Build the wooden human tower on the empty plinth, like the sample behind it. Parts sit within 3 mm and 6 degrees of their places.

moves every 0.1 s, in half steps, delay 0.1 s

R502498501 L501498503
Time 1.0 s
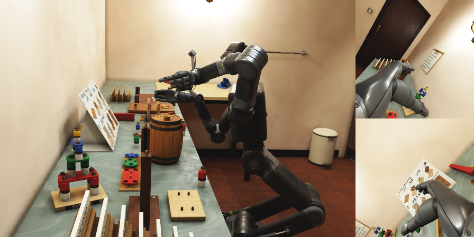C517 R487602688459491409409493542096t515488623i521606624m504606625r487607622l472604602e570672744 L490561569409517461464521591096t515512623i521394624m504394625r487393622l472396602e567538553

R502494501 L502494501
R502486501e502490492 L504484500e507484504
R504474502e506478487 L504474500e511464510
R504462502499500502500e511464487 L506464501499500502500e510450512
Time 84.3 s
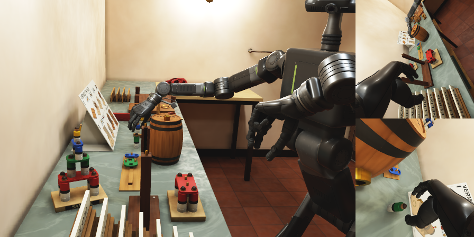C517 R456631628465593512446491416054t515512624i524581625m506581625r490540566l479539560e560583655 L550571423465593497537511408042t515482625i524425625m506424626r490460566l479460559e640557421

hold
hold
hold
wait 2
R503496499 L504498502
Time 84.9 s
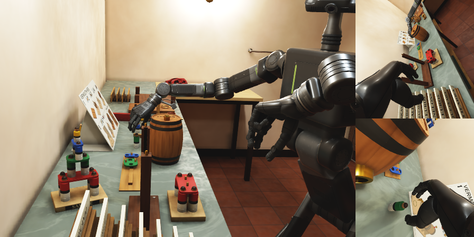C517 R456632628465593512446491416054t515512624i524581625m506581625r490540566l479539560e560583655 L549571423465593497537511408042t515482625i524425625m506424626r490460566l479460559e640557421

R504496497 L504496502
hold
hold
hold
R502516501t500505500i500495500m500495500
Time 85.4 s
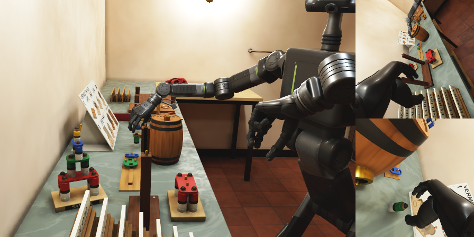C517 R456632628465593512446491416054t515512624i524581625m506581625r490540566l479539560e560583655 L550571423465593497537511408042t515482625i524425625m506424626r490460566l479460559e640557421

R501534503
R502540501t500505500i500495500m500495500
R502534501t500504500i500495500m500495500
R502530501t500504500i500495500m500495500
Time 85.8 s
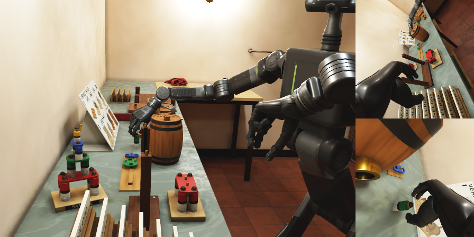C517 R456638628465593512446491416045t515517624i524576625m506576625r490540566l479539560e560586653 L550571423465593497537511408042t515482625i524425625m506424626r490460566l479460559e640557421

R503526499t500504500i500495500m500495500
R502514501t500504500i500495500m500495500
R502504501t499504500i500495500m500495500
Rt499504500i500495500m500495500
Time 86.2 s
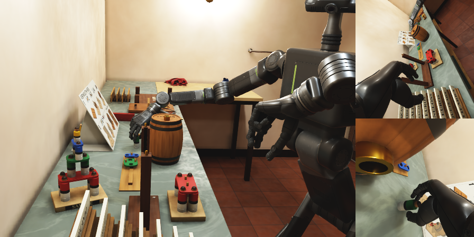C517 R456644628465593512446491416033t516522624i524570625m506570625r490540566l479539560e560588651 L550571423465593497537511408042t515482625i524425625m506424626r490460566l479460559e640557421

Rt500504500i500495500m500495500
Rt500504500i500495500m500495500
Rt500505500i500495500m500495500
Rt500501500i500499500m500499500
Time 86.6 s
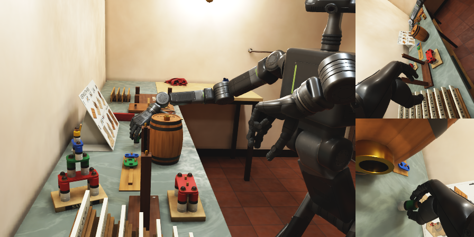C517 R456644628465593512446491416023t515526624i524564625m506564626r490540566l479539560e560588651 L550571423465593497537511408042t515482625i524425625m506424626r490460566l479460559e640557421

Rt501506498i500498499m500498498r500500499l500500499
R502496501t501511497i499496498m500496497r500500497l500500497
R502482501t501514496i499494498m500494497
R501462498t501512497r500500497l501500497
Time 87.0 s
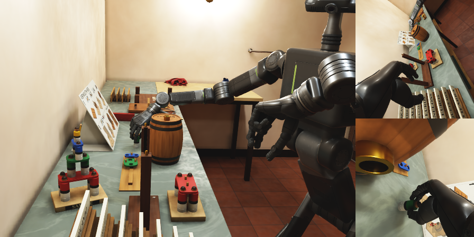C517 R456644628465593512446491416021t515527624i524563625m506563625r490540565l479539558e560588651 L550571423465593497537511408042t515482625i524425625m506424626r490460566l479460559e640557421

R502446492500498500500t501512497i499493498r500500497
R499436479501494498500r500500497l500500498
R497434452504486497500r500500497l500500498
R498438428504480497500
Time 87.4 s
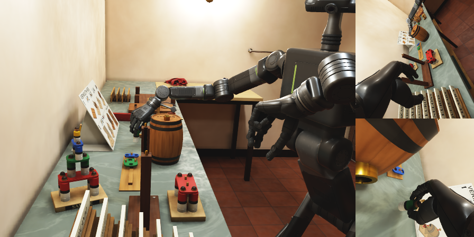C517 R456634626465593512448491415020t515527624i524563625m506563625r490540561l479539555e559584653 L550571423465593497537511408042t515482625i524425625m506424626r490460566l479460559e640557421

R499444411504478497500r500501497l500501498
R502450405504476497500
R507458403504474497500
R513462402503472499500r499501499l500501499
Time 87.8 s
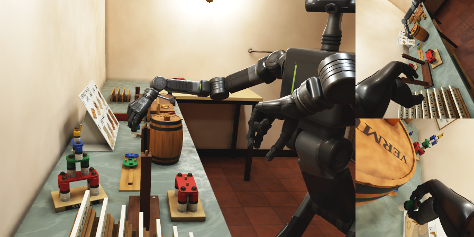C517 R455622608465593509462495408020t515527624i524563625m506563625r491540558l479540553e552582648 L550571423465593497537511408042t515482625i524425625m506424626r490460566l479460559e640557421

R522466401500472500500
R528470402500472500500
R536474404499474502500r500502499l500501499
R543480408497474501500
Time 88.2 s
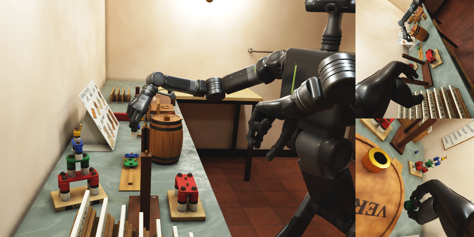C517 R459615586464593503482497402020t515527624i524563625m506563625r490541557l478541552e547582640 L550571423465593497537511408042t515482625i524425625m506424626r490460566l479460559e640557421

R548482410497474501500e491504478
R552486412497476501500
R556488414496478500500
R557490415496478500500
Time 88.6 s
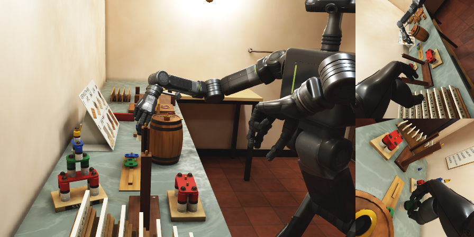C517 R468611566463593495501495400020t515527624i524563625m506563625r490543556l478542551e545583634 L550571423465593497537511408042t515482625i524425625m506424626r490460566l479460559e640557421

R557494415497480501500
R557494415497482501500
R560494414497482501500
R559496415497482501500
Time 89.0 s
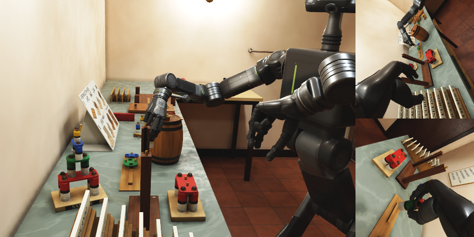C517 R481610546464593488516493402020t515527624i524563625m506563625r490543556l478542551e544586627 L550571423465593497537511408042t515482625i524425625m506424626r490460566l479460559e640557421

R558498413498482499500
R557498415498484499500
R557496415498484499500
R556496414498486499500
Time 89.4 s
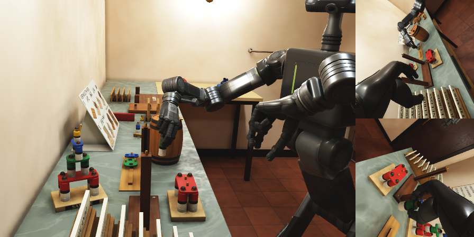C517 R493610527466592482529492405020t515527624i524563625m506562625r490543556l478542551e542589617 L550571423465593497537511408042t515482625i524425625m506424626r490460566l479460559e640557421

R556498414500486500500
R557500415500486500500
R553498419500486500500
R549500428500488500500
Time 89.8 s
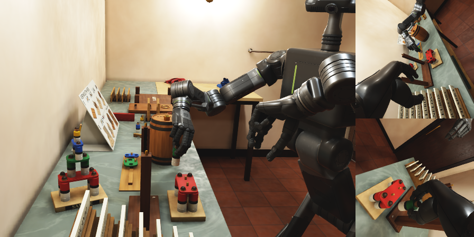C517 R505610507469593479539492408020t515527624i524563625m506562625r490543556l478542551e542590603 L550571423465593497537511408042t515482625i524425625m506424626r490460566l479460559e640557421

R539500443500492500500
R528500460498494499500
R514500480
Rm500495499
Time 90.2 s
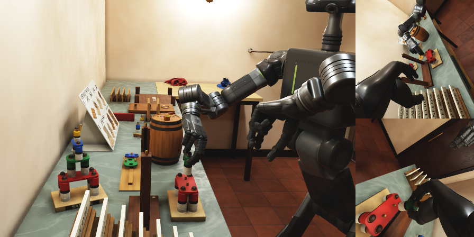C517 R514611493471593477545492411020t515527624i524563625m506562625r490543556l478542551e542590593 L550571422465593497537511408042t515482625i524425625m506424626r490460566l479460559e640557421

hold
R500498504500500500500
hold
R500506504501500498500
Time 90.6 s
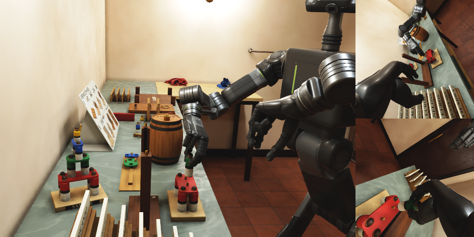C517 R514611493471593477546492411020t515527624i524563625m507563625r490543556l478542551e542590592 L550571423465593497537511408042t515482625i524425625m506424626r490460566l479460559e640557421

R497516505502500496500
R497520505502500496500
R500520504502500496500
R501516503
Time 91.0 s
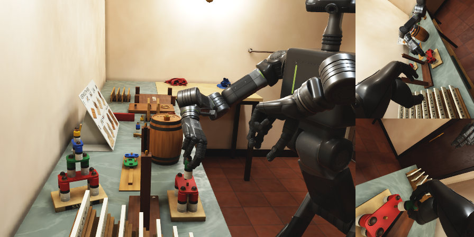C517 R513614493473594478546492411020t515527624i524563625m507563625r490543556l478542551e543591592 L550571423465593497537511408042t515482625i524425625m506424626r490460566l479460559e640557421

R501514503
R501512503
R501512503
R501512503
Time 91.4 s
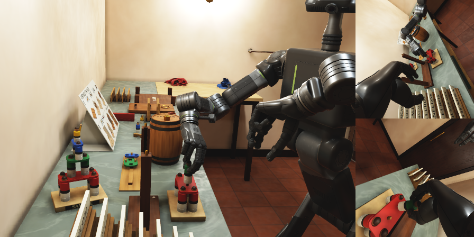C517 R513618493474594478545492411020t515527624i524563625m507563625r490543556l478542551e544592592 L550571423465593497537511408042t515482625i524425625m506424626r490460566l479460559e640557421

R503512504
hold
R501500503
hold
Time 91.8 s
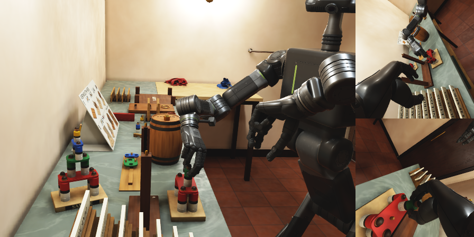C517 R514620493474594478546492411020t515527624i524563625m507563625r490543556l478542551e544593592 L550571423465593497537511408042t515482625i524425625m506424626r490460566l479460559e640557421

hold
hold
hold
R500498504
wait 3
Rt501506499i499497499m500497499
Rt501500500i500499500m500499500
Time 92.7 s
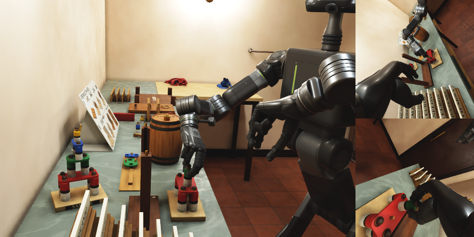C517 R513620493474594478545492411020t515527624i524563625m507563625r490543556l478542551e544593592 L550571423465593497537511408042t515482625i524425625m506424626r490460566l479460559e640557421

Rt500499500i500501500m500501500
Rt499499500i500502500m500502500
Rt499499500i500502500m500503500
Rt500498500i500503500m500503500
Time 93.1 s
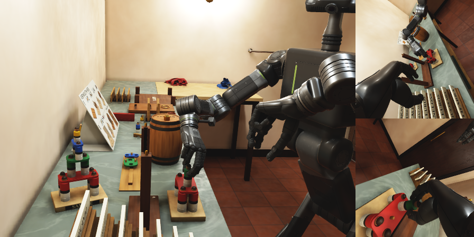C517 R513620493474594478545492411024t515525624i524565625m507564625r490543556l478542551e544593592 L550571423465593497537511408042t515482625i524425625m506424626r490460566l479460559e640557421

Rt500493500i500508500m500509500r500499502l501498502
Rt500495500r500498506l500499503
Rr500500505l501498505
Rr500499502l500499504
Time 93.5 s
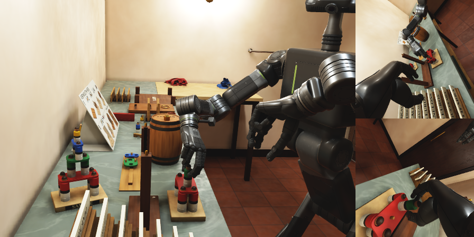C517 R513620493474594478545492411037t515520624i524572625m507572626r490541559l478541553e544593592 L550571423465593497537511408042t515482625i524425625m506424626r490460566l479460559e640557421

Rr500500502
Rr500500502l500500502
Rr500500503
Rl500500502
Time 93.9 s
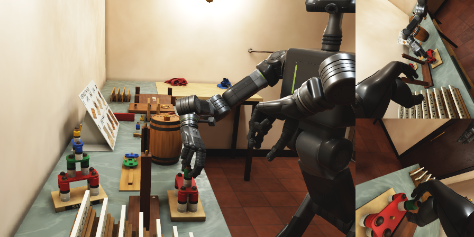C517 R513620493474594478545492411039t515520624i524573625m507574626r490541563l478540558e544593592 L550571423465593497537511408042t515482625i524425625m506424626r490460566l479460559e640557421

Rr500500502
Rr500500502l501500501
Rr500499501
R502488505t500495500i500506500m500506500r500499501
R502472505t500493500i500508500m500508500
R501456507l500499500
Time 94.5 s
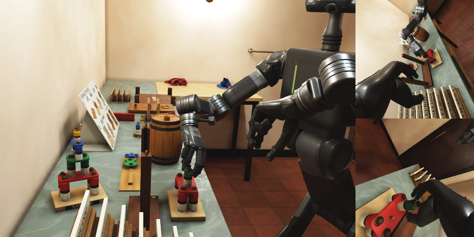C517 R514619494474594478545492411045t515517624i524577625m507577626r490540566l479540559e544593592 L550571423465593497537511408042t515482625i524425625m506424626r490460566l479460559e640557421

R499444515498502499500
R497440538498506499500
R494442571498512499500
R492452594498516499500
